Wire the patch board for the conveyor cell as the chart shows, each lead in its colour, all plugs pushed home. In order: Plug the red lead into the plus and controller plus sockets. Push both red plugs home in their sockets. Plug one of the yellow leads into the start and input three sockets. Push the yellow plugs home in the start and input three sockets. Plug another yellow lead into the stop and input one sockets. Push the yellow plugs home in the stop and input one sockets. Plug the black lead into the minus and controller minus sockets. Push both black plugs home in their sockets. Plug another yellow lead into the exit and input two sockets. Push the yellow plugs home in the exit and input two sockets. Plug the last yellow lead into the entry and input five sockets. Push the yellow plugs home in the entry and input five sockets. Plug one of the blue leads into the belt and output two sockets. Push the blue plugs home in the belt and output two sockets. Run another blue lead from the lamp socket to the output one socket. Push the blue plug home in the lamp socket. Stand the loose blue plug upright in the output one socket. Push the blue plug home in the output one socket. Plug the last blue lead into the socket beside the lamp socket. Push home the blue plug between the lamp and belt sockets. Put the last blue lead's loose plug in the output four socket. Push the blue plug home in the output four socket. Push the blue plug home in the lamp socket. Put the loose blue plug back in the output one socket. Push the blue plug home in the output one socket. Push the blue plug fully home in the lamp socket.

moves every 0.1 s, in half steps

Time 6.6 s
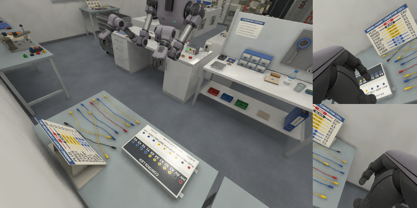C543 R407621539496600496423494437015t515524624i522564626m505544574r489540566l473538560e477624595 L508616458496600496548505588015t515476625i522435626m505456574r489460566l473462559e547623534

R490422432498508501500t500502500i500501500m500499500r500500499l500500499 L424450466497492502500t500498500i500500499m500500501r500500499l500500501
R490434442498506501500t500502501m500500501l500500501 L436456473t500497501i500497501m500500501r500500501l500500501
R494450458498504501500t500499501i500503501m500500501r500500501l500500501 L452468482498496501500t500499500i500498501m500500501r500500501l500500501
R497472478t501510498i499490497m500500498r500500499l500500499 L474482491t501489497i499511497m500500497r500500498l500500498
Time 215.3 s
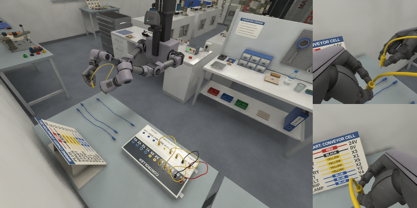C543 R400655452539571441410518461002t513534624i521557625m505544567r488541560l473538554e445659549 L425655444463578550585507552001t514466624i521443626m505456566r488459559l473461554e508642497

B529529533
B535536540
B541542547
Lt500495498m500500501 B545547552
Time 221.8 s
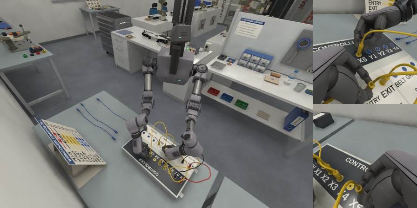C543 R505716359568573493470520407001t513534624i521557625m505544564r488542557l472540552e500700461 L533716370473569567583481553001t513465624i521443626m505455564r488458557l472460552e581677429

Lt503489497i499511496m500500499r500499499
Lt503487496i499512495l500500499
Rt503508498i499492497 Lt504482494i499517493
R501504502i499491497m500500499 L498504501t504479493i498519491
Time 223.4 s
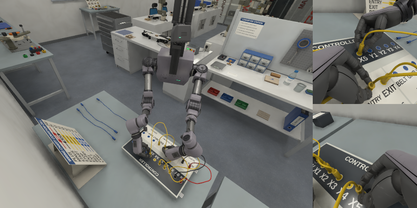C543 R505718359568573493470520407000t512535624i521556625m505545562r488543556l472540551e500700461 L533717370473569567583481552000t512464624i521445625m505455563r488457556l472460551e581675428

L498502501
Rt505513496i499487495
Rt504508498i499492497
Rt502504499i500496499 Lt505482494i499517493
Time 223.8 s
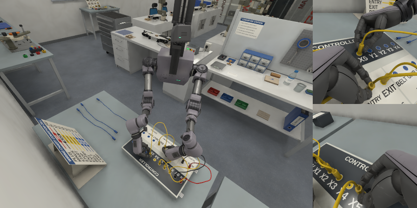C543 R505718359568573494470520407001t512535624i521556625m505545562r488543556l472540551e500700461 L533717370473569567583481552000t512464624i521445625m505455563r488457556l472460551e581675428

Rt499500500i500499500 Lt504491497i499507497m500501504r500502504l500501503
Ri500500499 Lt503502500i500496500m500500506r500502507l500501506
Rt500500499i500500499 Lt503506500i501492500m500502508r500501507l501502508
Rt500500499i500501500 Lt503506500i501492500m500501507r500501506
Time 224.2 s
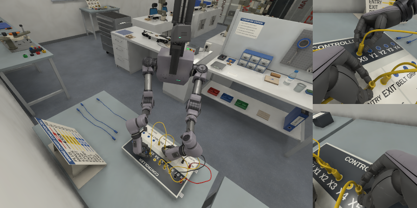C543 R505718359568573493470520407003t511534624i521558625m505545562r488543556l472540551e500700461 L532718370473569567583481552003t514467624i522441625m505456569r489459562l473462557e581675428

Rt500499500i500501500 Lt502506500m500500505
Rt500496500i500504500 Li500499500
Rt500495500
Rt501497500m500499502r500499502l500499502
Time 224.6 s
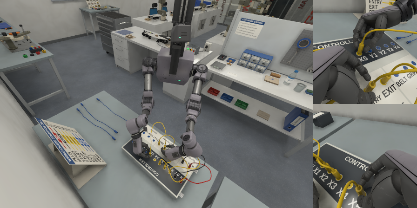C543 R505718359568573493470520407007t511531624i522560625m505545562r488543556l472540551e500700461 L532718370473569567583481552011t516472624i522436625m505456574r489460566l473462559e581676428

Rt502499500i500502500m500499506r500498506l500499504
Rt503500500r500497507l500499504 Lt499500500
Rm500500506r500498506l500499505
R501496502t502500501m500500506r500499504l500499504 L499496503
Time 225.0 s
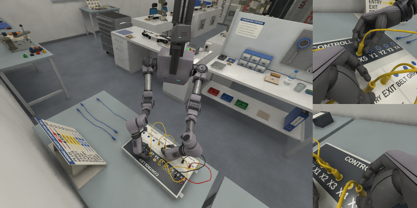C543 R505718359568573493470520407010t514529624i522563625m505544568r489540563l473539555e500700461 L532718370473569567583481552011t515473624i522436625m505456574r489460566l473462559e581675428

R501490502r500500503l500499504 L499492503t500499500
R500490500i500501500m500499504 L499492503t500498500
R500494500
hold
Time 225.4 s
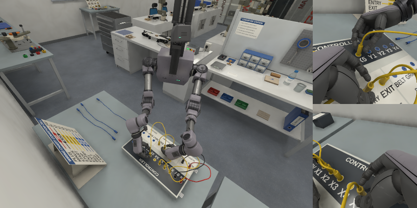C543 R505716359568573493470520407010t515529625i522563625m505544574r489540566l473538559e500699461 L532716371473569567583481553010t515471624i522436625m505456574r489460566l473462559e581677429

hold
hold
R499488498 L498488501
R499478498t500502500 L497478502i500501500
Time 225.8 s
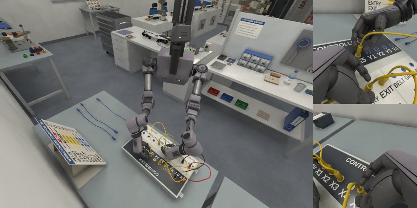C543 R505715359568573493470520407009t515529625i522564625m505543574r489540566l473538559e500699461 L532715371473569567583481553009t515471624i522436625m505456574r489460566l473462559e581677429

R499480498t500506500i500496500 L497482502t500496500i500504500
hold
Rt500505500i500496500 L501500502500500500500t500496500i500504500
Rt500505500i500496500 Lt500496500i500504500
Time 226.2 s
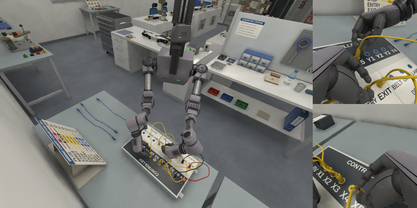C543 R505713359568573493470520407001t515535625i522560625m505543574r489540566l473538559e500698460 L532713371473569567583481553003t515467624i522441625m505456574r489460566l473462559e581678429

Rt500505500i500496500 L500500500i500504500
Rt500505500i500496500 Lt500497500i500504500
Rt500499499i500496500 Lt500496500i500505500
Rt500503499i500499500 Lt500496500i500505500
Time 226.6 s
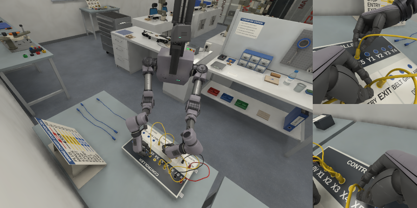C543 R505713359568573493470520407000t515537625i521556626m505543574r489540566l473538559e500698460 L532713371473569567583481553000t515464625i521445626m505456574r489460566l473462559e581678430

Rt501509498i500495498m500500499 Lt499500500i500503500
Rt501515496i499491496m500500497r500500497l500500497 Lt500493498i499507497
Rt502517494i499487494 Lt501487496i499513495m500500497r500500497l500500498
Ri499486494m500500497r500500497 Lt502483494i499516493
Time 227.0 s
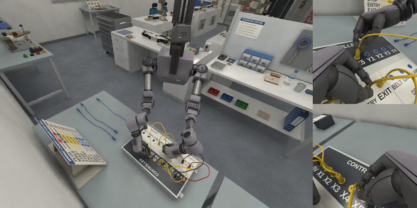C543 R505713359568573494470520407000t515540624i521556625m505543572r489540563l473538557e500698460 L532713371473569567583481553000t515463625i521447626m505456572r489460564l473462558e581678430

R503506501m500500497r500500497l500500498 L500506500i499515494m500500497r500500497l500500497
R503512501m500500497l500500498 L500512500m500500497r500500497
R504516502m500500497r500500497l500500498 L499516503m500500497l500500498
R502520506m500500497r500501497l500501498 L502518506m500500497r500500497l500500498
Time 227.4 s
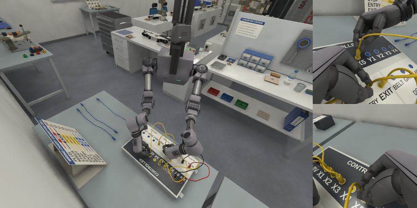C543 R506713358568573493470519407000t516540624i521556625m505543568r489540560l473538554e500699460 L532714370473570567583482553000t515463624i521448626m505456569r489460561l473462556e581678429

R503522508 L501520509
R501524509m500500497r500501498l500501498 L504522509m500500497r500499497l500499498
R504526509 L502522511
R506526508m500501497r500501498l500501498 L501516512m500500497r500499498l500499498
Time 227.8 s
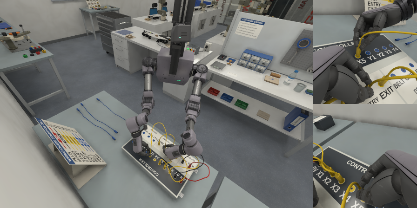C543 R505714358568573492470519406000t517539624i521555625m505543565r488541557l473539552e500700461 L532715371473570567583482553000t515463624i521448626m505456565r488459558l473462553e581679430

R506524506 L498516508
R502522503 L497516507m500499498r500499499l500499498
R501522504
R500522507503500501500 L499514506
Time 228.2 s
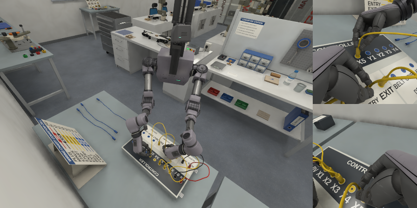C543 R506714358568573493470519406000t517538625i521554625m505544563r488542556l472540551e500699461 L532715371473570567583482553000t516464625i521449625m505455563r488458556l472461551e581679430

L502514506
R502520511 L504514507
R502520511
hold
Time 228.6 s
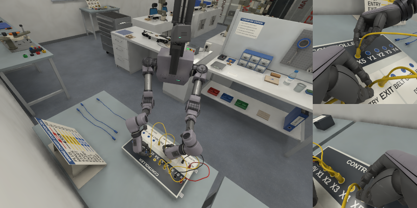C543 R505714358568573493470519407000t517538625i521554625m505544563r488542556l472540551e500700461 L532715371473570567583482553000t516464624i521449625m505455563r488458556l472461551e581679430

R503520508
hold
R502516506i499488495m500501500r500501500
R502504506t500511496i499493497m500500502r500500502l500500502
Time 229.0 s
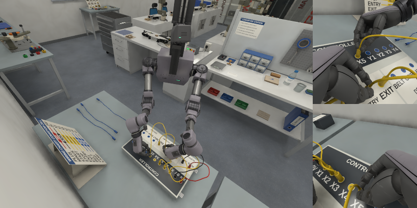C543 R505715359568573493470519407000t516539625i521554625m505545563r488543556l472540551e500700461 L532715371473569567583482553000t516464624i521449625m505455563r488458556l472461551e581679430

R502496506t500499499i500502500m500500506r500499505l500499504
R502494503t500491500i501508501m500499510r500496507l500499504
R501496502t500490500i501508501m500499508r500498507l500499505
Rt500491500i501507500m500500505r500499505l500499504
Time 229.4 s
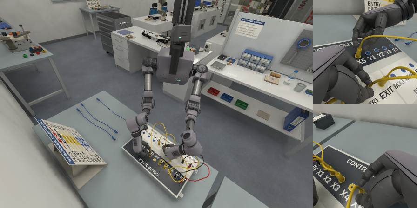C543 R505714359568573493470520407007t515531624i522562626m505543573r489540564l473538557e500699461 L532715371473570567583482553000t516464624i521449625m505455563r488458556l472461551e581679430

Rt500496500i500503500m500500502l500499504
Rt500499500
Rr500500501
Ri500499500
hold
R501502504
hold
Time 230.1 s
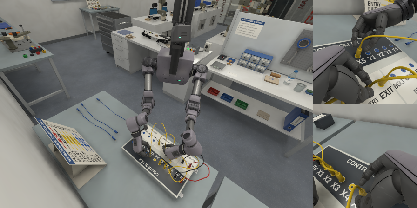C543 R505714359568573493470520407010t515529624i522563625m505544574r489540566l473538560e500700461 L532715371473570567583482553000t516464624i521449625m505455563r488458556l472461551e581679430

hold
hold
Rt500499500i500502500 L503508505t501485496i499511495
L503502505t500494498i500502498m500501504r500501504l500501503
R499500503i500501500 L503500505t500505500i501491500m500500506r500502508l500500506
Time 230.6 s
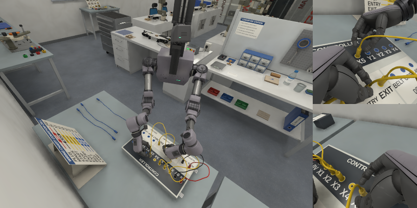C543 R506714360568573494470520407011t515528624i522565625m505544574r489540566l473538560e500700461 L532715371473569567583482553000t515463624i521446626m505456565r488458559l473461553e581679430

R497496502 L504498502t500509500i501488500m500502508r500502508l500501506
R489490502 L512492499t500511500i501488500m500501508r500501506l500501505
R481482503 L518482495t500506500i501493500
R467470505499500503500 L532468491496498498500i500498500l500501502
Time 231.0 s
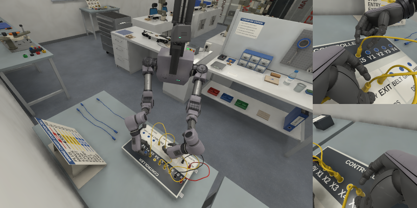C543 R503711360568573493470520407011t515528624i522565625m505544574r489540566l473538560e499699461 L535713371473570567583481553012t515472624i522434625m505457574r489460566l473462559e582680430

R458460509500500507500 L542456487494494494500i500501500
R451450509501502516500 L549450484487486487500
R451448509502502525500 L551448483482480481500
R453448510503502529500 L548448482480476477500
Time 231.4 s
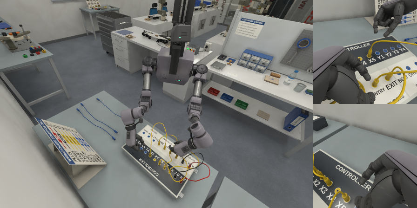C543 R492702362558581493466516407011t515528624i522565625m505544574r489540566l473538560e495696458 L545702367474579556574480564011t515472624i522435625m505457574r489460566l473463560e586684431

R453448510504502531500 L547446480477476477500
R454448507503502529500 L544448480477476477500
R456448506503502529500 L544448480479476476500
R457450507504502531500 L542448477479476476500
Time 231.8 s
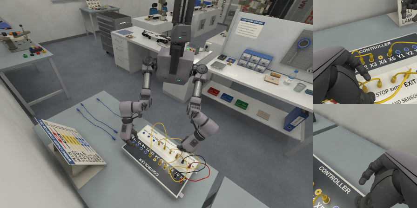C543 R483692364542591494462511408011t515528624i522565625m505544574r489540566l473538560e494690454 L554693363479589540560480577011t515472624i522435625m505457574r489460566l473463560e585685431

R458452506504502531500 L539448476477478477500
R458450506502502532500 L539448476477478477500
R460450505501502531500 L539450476477476477500
R460452505501502531500 L535450474479476476500
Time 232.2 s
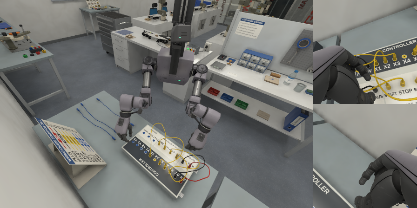C543 R473681365519598495459503409011t515528624i522565625m505544574r489540566l473538560e494683451 L563682356490597520540486590011t515472624i522435625m505457574r489460566l473463560e582682431

R463454506503502529500 L533452473479476476500
R465454505504502531500 L530452473476476475500
R466454503504502531500 L529454471476476475500
R469456504503502529500 L526456471476476475500
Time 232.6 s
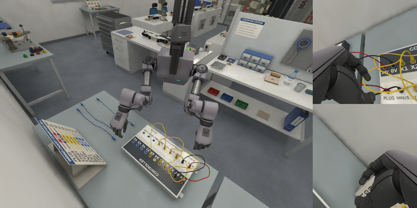C543 R465672366497600497458496410011t515528624i522565625m505544574r489540566l473538560e495677448 L570672350504600503522496597011t515472624i522435625m505457574r489460566l473463560e578677430

R471456503501502531500 L523458470476476475500
R472458502501502531500 L520460469477476477500
R477462501503502529500 L516462470479476476500
R483470499502502525500 L510468476481480479500
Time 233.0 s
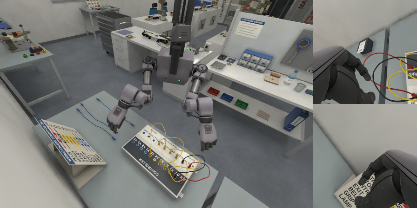C543 R458663367477597499458489410011t515528624i522565625m505544574r489540566l473538560e496672446 L575663343521597490506509599011t515472624i522435625m505457574r489460566l473463560e573673430

R490480499501502519500 L505480482484486484500
R496490501501502512500 L502490489
R500496500501500504500
L499500498499500498500
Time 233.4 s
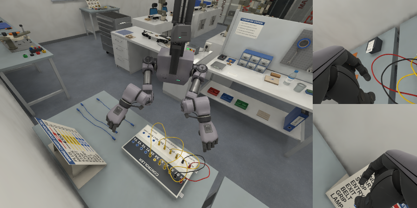C543 R457661367470595499458486410011t515528624i522565625m505544574r489540566l473538560e498671446 L576661341527595486502514599011t515472624i522435625m505457574r489460566l473463560e571671431

R500500500
hold
L501500502
hold
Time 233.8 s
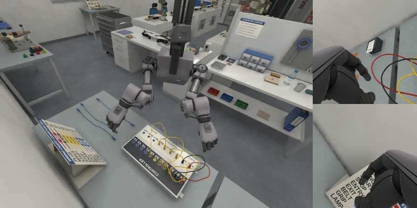C543 R457661367470595499458486410011t515528624i522565625m505544574r489540566l473538560e498671446 L576661341527595486502514599011t515472624i522435625m505457574r489460566l473463560e571671431

R499500498
R498500497
hold
hold
hold
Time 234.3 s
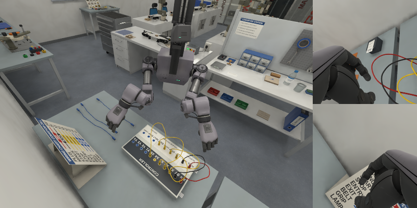C543 R457661366470595499458486410011t515528624i522565625m505544574r489540566l473538560e497671446 L576661342527595486502514599011t515472624i522435625m505457574r489460566l473463560e571672431

B498498498
B492494492
B482487482
B472480472
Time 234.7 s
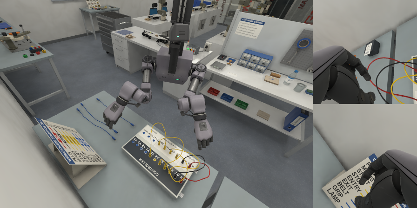C543 R450661374470595500455486412011t515528624i522565625m505544574r489540566l473538560e494671451 L568661345527595485505514599011t515472624i522435625m505457574r489460566l473463560e567671434

B464474463
B457469457
B451466451
B445462446
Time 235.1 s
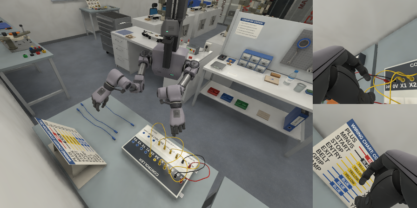C543 R422661410470595504444486418011t515528624i522565625m505544574r489540566l473538560e477671478 L535661366525595482518514597011t515472624i522435625m505457574r489460566l473463560e548671452

B443461443
B443460443
B444461443
B446463446
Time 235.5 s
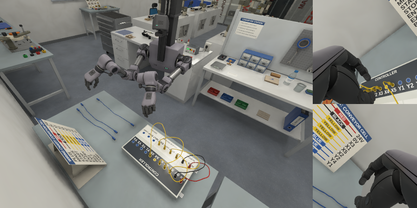C543 R397661454471595508433486427011t515528624i522565625m505544574r489540566l473538560e459671518 L502661394522595478532514594011t515472624i522435625m505457574r489460566l473463560e525671481

B450466450
B456469456
B463474463
B471480470
